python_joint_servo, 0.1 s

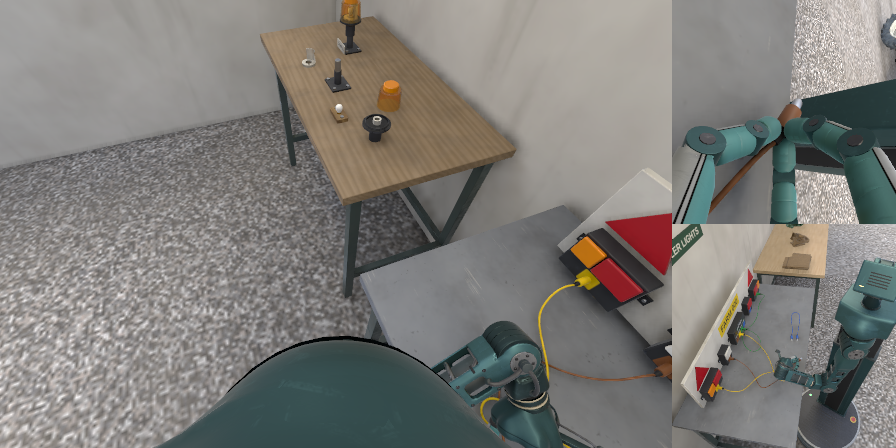R joints 59 4 115 -49 -106 157, 51 -279 52, -82 19 -55, -6 91 42, 6, tips 0 -12 152, 8 5 152, -11 6 153. Torso joints 635. Base. Camera 103 4 700, 58 3 -81, 5 -100 0
arm.servo_j([1.032, 0.061, 2.016, -0.850, -1.842, 2.741])
arm.gripper.move(0.006)
arm.move_thumb(0.000, -0.012, 0.152)
arm.move_index(0.008, 0.005, 0.152)
arm.move_middle(-0.011, 0.006, 0.153)
torso.move(0.635)
base.move(0.000, 0.000, 0.000)

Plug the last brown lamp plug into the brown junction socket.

arm.servo_j([1.032, 0.071, 2.031, -0.857, -1.860, 2.720])
arm.gripper.move(0.000)
arm.move_thumb(0.000, -0.008, 0.150)
arm.move_index(0.007, 0.005, 0.151)
arm.move_middle(-0.006, 0.003, 0.150)
